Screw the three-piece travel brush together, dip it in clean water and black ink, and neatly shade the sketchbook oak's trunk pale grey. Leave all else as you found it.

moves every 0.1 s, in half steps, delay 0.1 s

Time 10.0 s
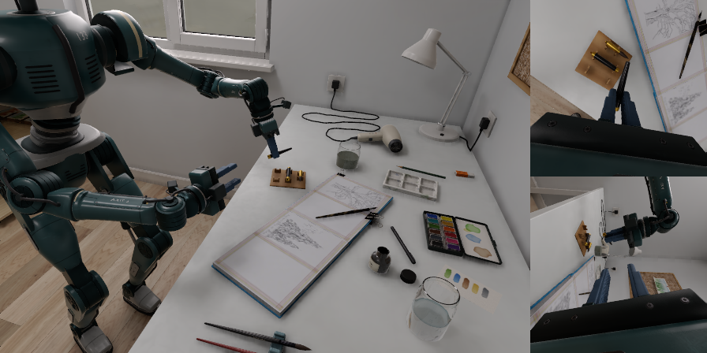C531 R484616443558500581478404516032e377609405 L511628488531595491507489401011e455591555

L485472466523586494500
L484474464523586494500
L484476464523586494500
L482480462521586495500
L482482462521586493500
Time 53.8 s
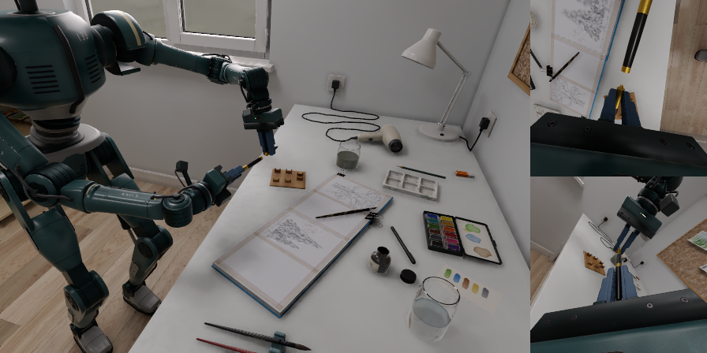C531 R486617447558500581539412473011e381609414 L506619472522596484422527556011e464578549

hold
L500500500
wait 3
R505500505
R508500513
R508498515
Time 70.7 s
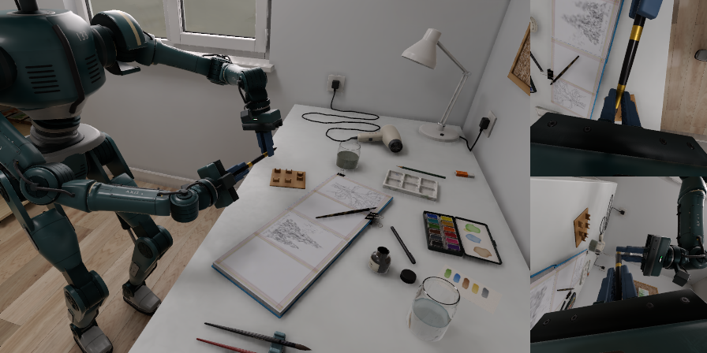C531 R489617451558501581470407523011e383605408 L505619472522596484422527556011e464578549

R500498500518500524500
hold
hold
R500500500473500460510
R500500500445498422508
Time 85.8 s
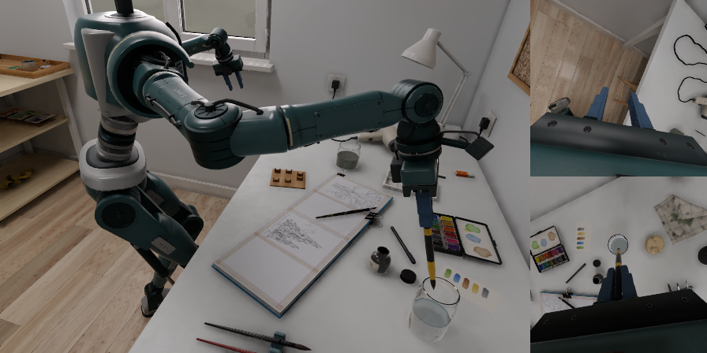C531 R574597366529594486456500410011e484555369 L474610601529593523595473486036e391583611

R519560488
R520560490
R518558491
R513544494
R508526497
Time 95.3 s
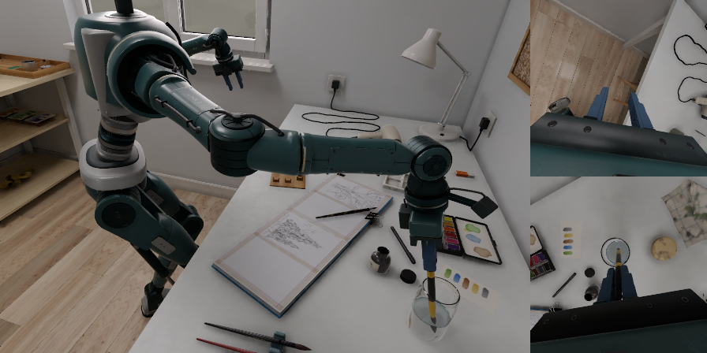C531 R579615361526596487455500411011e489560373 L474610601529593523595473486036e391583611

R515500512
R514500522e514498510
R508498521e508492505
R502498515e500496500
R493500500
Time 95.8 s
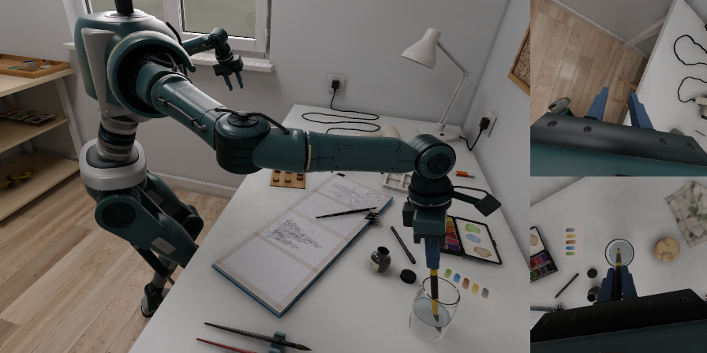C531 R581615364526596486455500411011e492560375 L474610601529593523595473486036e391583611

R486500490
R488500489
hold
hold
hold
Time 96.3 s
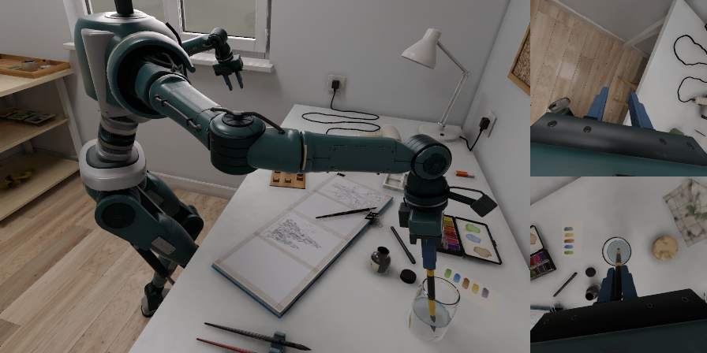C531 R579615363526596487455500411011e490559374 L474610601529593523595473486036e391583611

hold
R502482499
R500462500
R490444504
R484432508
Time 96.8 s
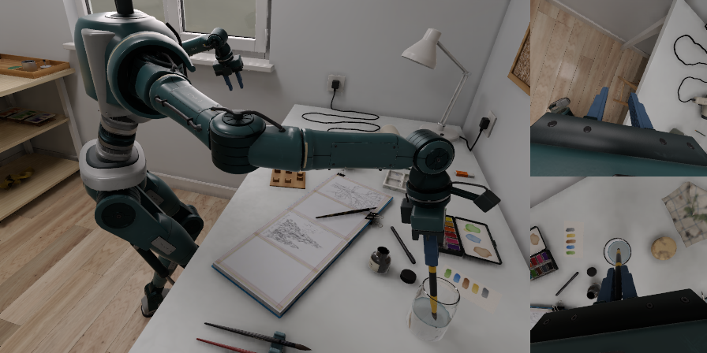C531 R579610363526596487455500411011e489558373 L474610601529593523595473486036e391583611

R480426510
R480426510
R480428510
R479432511
R486454516498494501500
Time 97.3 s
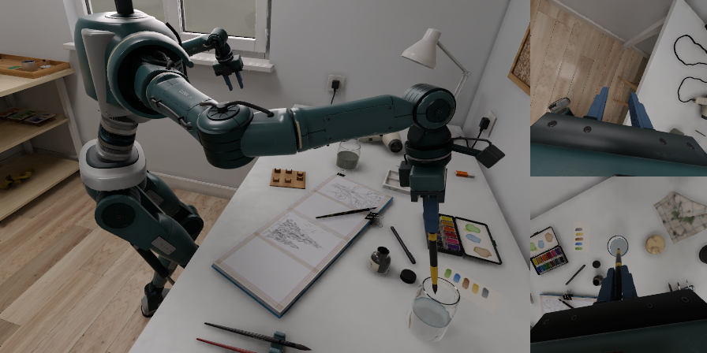C531 R574591366526596487455500411011e486554370 L474610601529593523595473486036e391583611

R493480526497488502500
R496494550492478503500
R492494574489470505500
R488492597487464506500
R486494613487462506500
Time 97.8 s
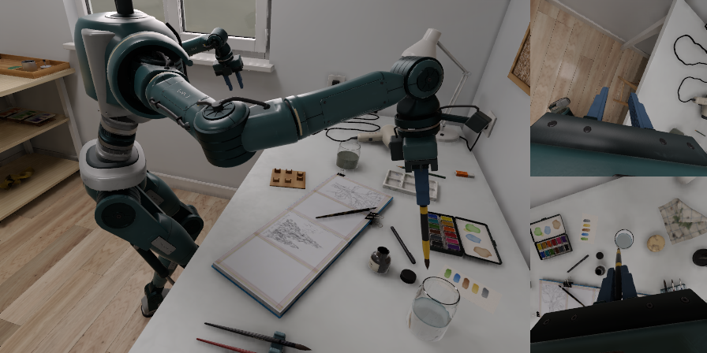C531 R572586378526595485471493404011e487554371 L474610601529593523595473486036e391583611

R486500622487464506500
R486504624487466506500
R485506627490468506500
R484508626490470506500e544504541
R484510626490472506500
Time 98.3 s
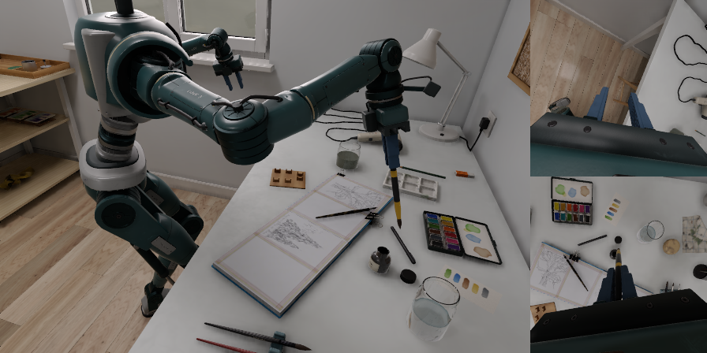C531 R568587411527595483503481402011e496556379 L474610601529593523595473486036e391583611

R486512624490472506500
R485516623492472505500
R484518621490472504500
R484522621489472505500
R485524623490470506500e544496578
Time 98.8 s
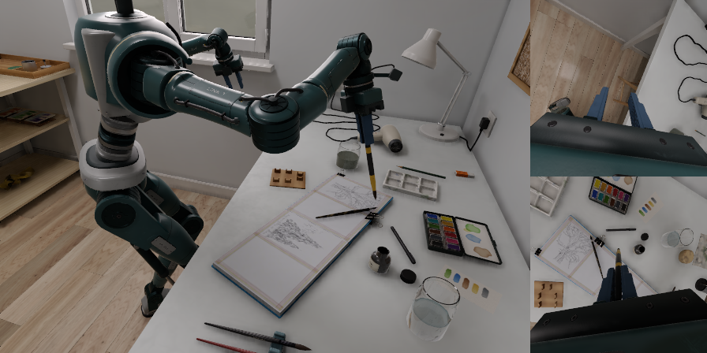C531 R563591443527594480529473408011e509559396 L474610601529593523595473486036e391583611

R488528623490470506500e539488582
R486532622490468506500
R485542620488466507500
R486550613488464507500
R488548597488466507500
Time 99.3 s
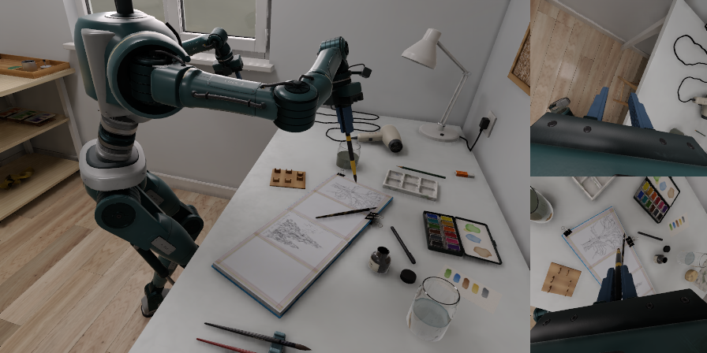C531 R560600474527594478555466424011e518559420 L474610601529593523595473486036e391583611

R490544579490470506500
R493534554493480504500
R497522530497488502500
R499508513
R499502503500498500500
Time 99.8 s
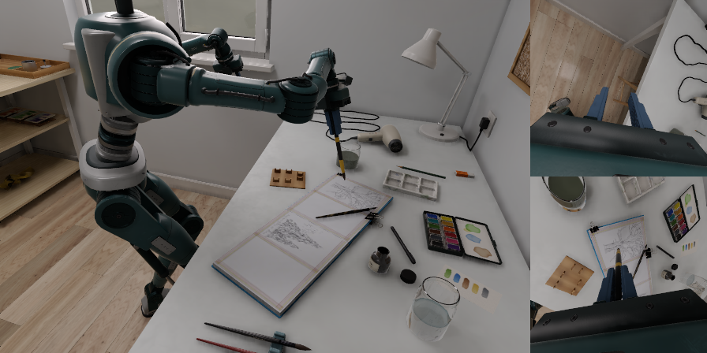C531 R558609490527593477570464439011e519562432 L474610601529593523595473486036e391583611

hold
hold
hold
R502506496
R508514490
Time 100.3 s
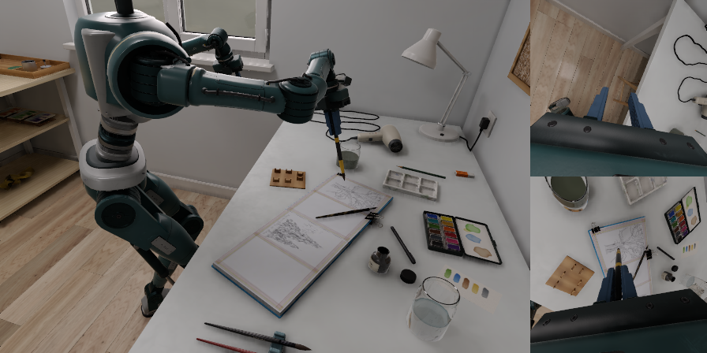C531 R558609490527593477571464439011e519562432 L474610601529593523595473486036e391583611

R512526485
R512530485
R508524490
R502514496
R500506500
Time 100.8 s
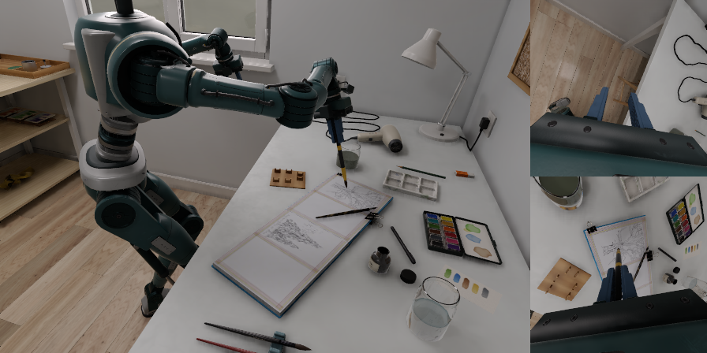C531 R560615487527593477571464439011e518564430 L474610601529593523595473486036e391583611

hold
hold
hold
R500502500
hold
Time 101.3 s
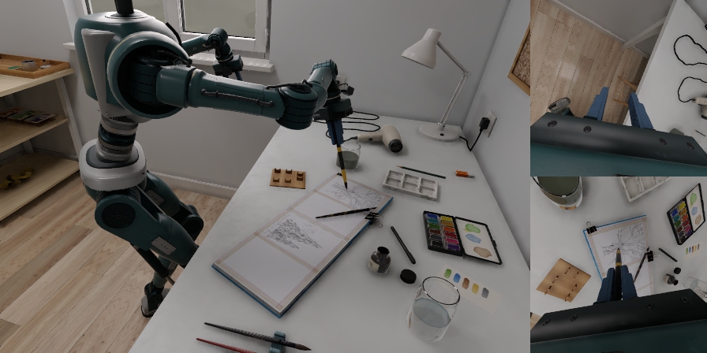C531 R560615487527593477571464439011e518564430 L474610601529593523595473486036e391583611

R500504500
R500504500
R500504500
R500504500
R500504500
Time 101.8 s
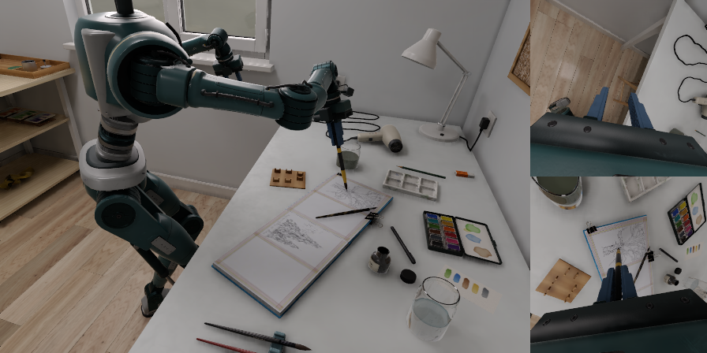C531 R560616487527593477571464439011e518565430 L474610601529593523595473486036e391583611

R500500500
hold
hold
hold
hold
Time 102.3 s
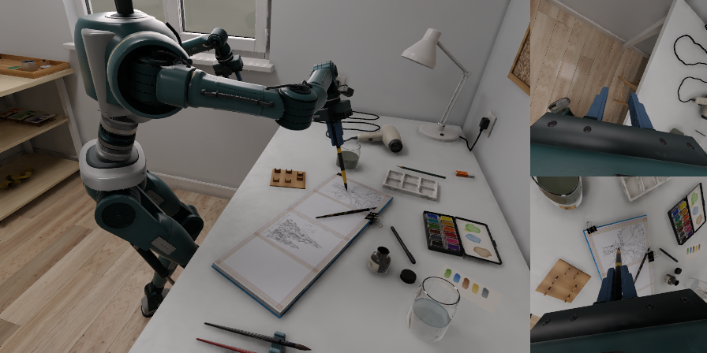C531 R560616487527593477571464439011e518565430 L474610601529593523595473486036e391583611

hold
hold
hold
R498502501
R492502505
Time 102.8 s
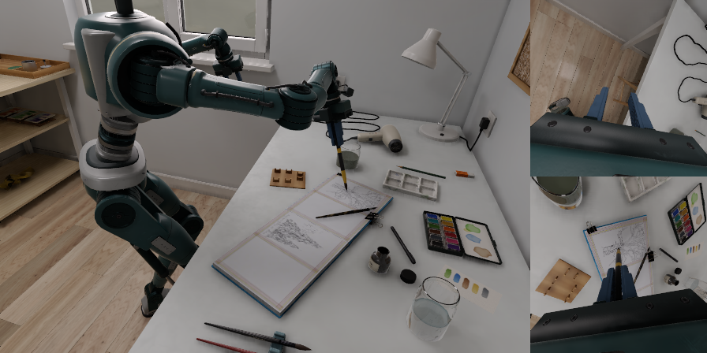C531 R560616487527593477571464439011e518565430 L474610601529593523595473486036e391583611

R486502511
R483500515
R482500516
R480502517
R478502518
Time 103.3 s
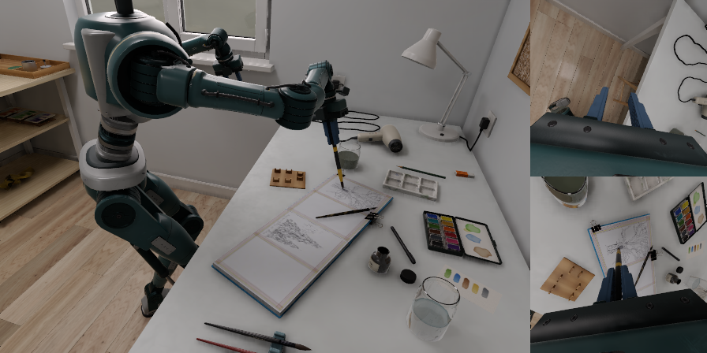C531 R556616490527593477570464439011e518565432 L474610601529593523595473486036e391583611

R479500515
R481500514
R481502514
R483502515
R489500509
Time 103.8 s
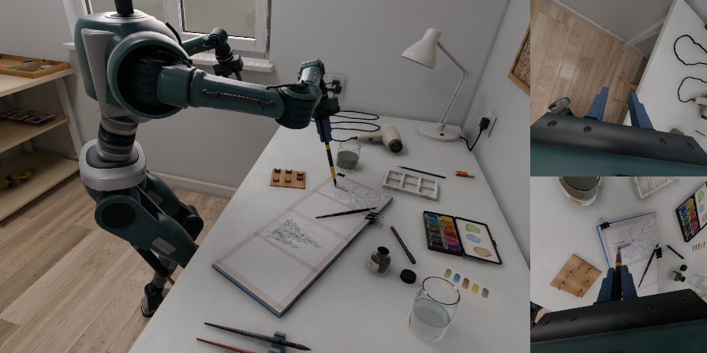C531 R551617494528593476570464439011e518566434 L474610601529593523595473486036e391583611

hold
hold
hold
R503496501
R504490502
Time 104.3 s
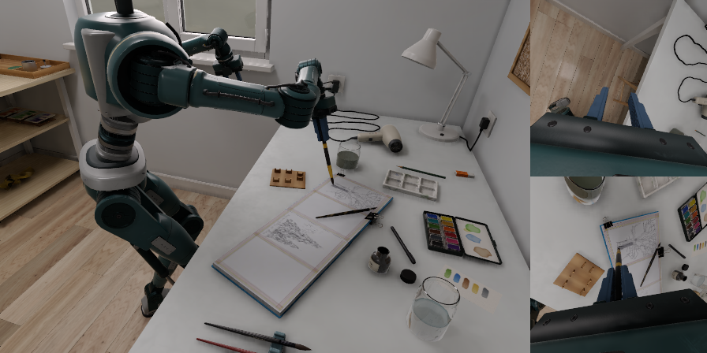C531 R550617495527593477571464439011e518566435 L474610601529593523595473486036e391583611

R510490505
R517496508
R514504508
R508506505
R503506501
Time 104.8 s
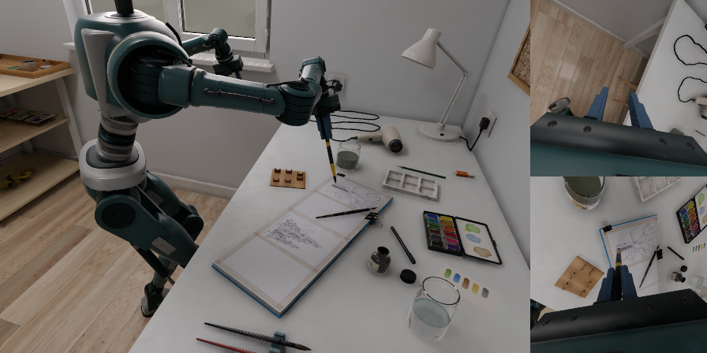C531 R553616496527593477571464439011e518565437 L474610601529593523595473486036e391583611

R502506499
R500504500
hold
hold
R504500495
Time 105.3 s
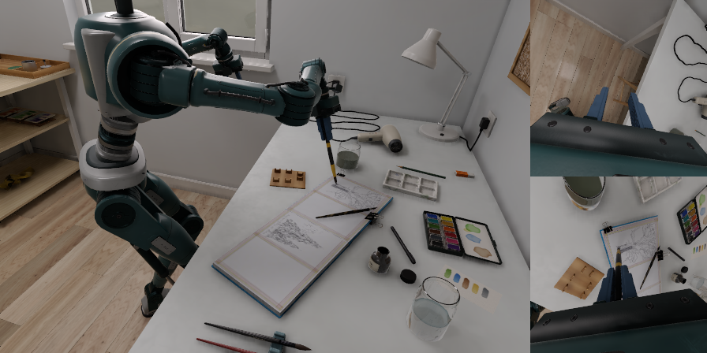C531 R553617496527593477571464439011e518565437 L474610601529593523595473486036e391583611

R510502489
R515502486
R518500484
R520502483
R522502482
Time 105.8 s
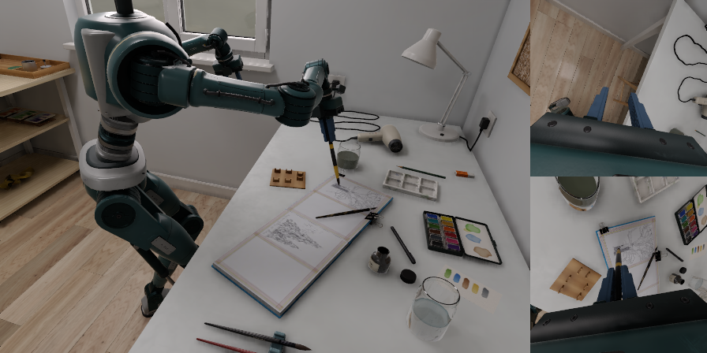C531 R556617493527593477571464439011e518565435 L474610601529593523595473486036e391583611

R520500483
R522500482
R520502483
R517502482
R515500483
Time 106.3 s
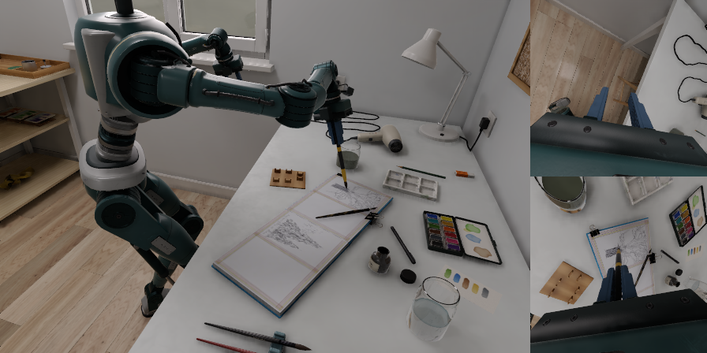C531 R562617489527593477571464439011e518565432 L474610601529593523595473486036e391583611

R514500482
R512500485
R511500488
R509502492
hold
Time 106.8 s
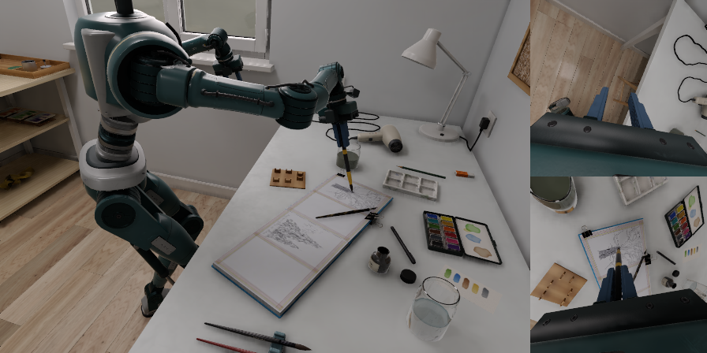C531 R565617485527593477571464439011e518564430 L474610601529593523595473486036e391583611

hold
hold
R499496498 L505500492497500499500
R499490498503500501500 L508498483496498498500
R494478499508502502500 L515496467491496496500
R485466498518506506500 L521496451488496496500
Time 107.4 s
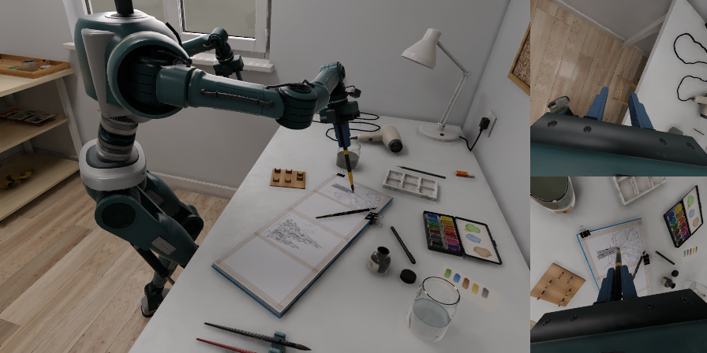C531 R565615485527594478571465438011e518564428 L475610598530593522595472487036e393585610

R472454496529512508500 L530496434484496493500
R462448496539516513500 L537494423480494491500e551522487
R446448496548518517500 L539492415476492492500e554514488
R432454500556520522500 L539494412476492492500e558520480
R421466502556522526500 L541494411476492492500e558518480
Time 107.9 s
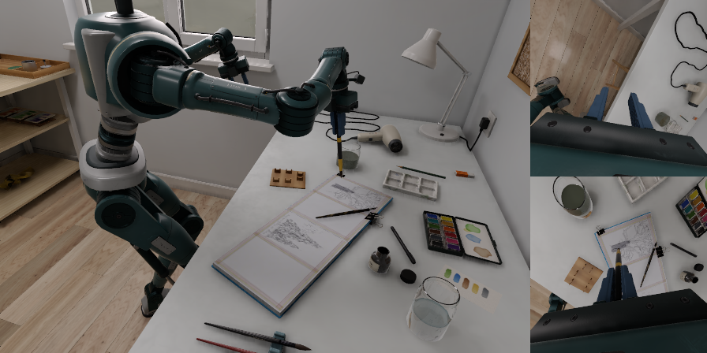C531 R555603484516598507564495423011e515564411 L484608580535593507594465498036e407591606

R419478506557522531500 L543496410475492494500e558512483
R420494508556520533500 L543496410475494494500
R424508510556518536500 L540496409475494494500
R435524513552516538500 L541496411475492494500
R447532514548516539500 L541498411473492495500
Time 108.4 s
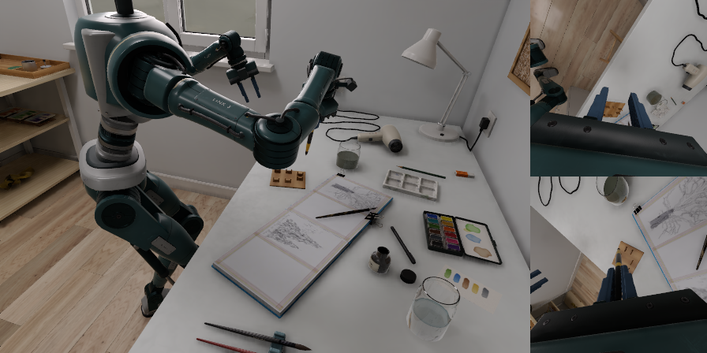C531 R535601486495585553542550424011e503571390 L495607556540591490591461513036e422596598

R462534512540512534500 L541500411473494495500
R475530509533508526500 L539500412473494495500
R489524505521506518500 L541500411475494497500
R495516503511504510500 L541502411475494497500
R498506501505502504500 L541502411475494497500e533530437
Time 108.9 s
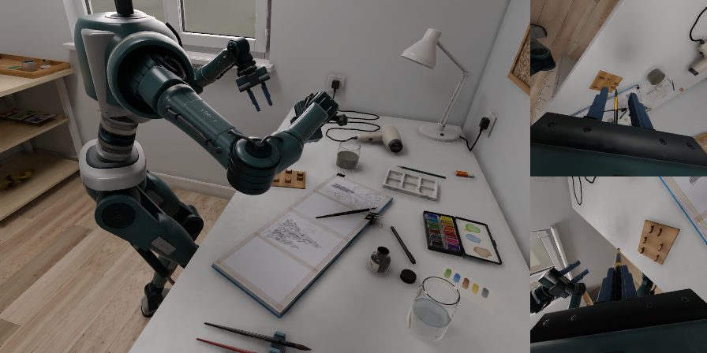C531 R527608488483563576520577440011e496577384 L506607532544585471589463528036e434603585

L539502412475494497500e529532433
L537502416476494499500
L534502422477494500500
L528502435481496500500
R500500500 L521502451485498498500
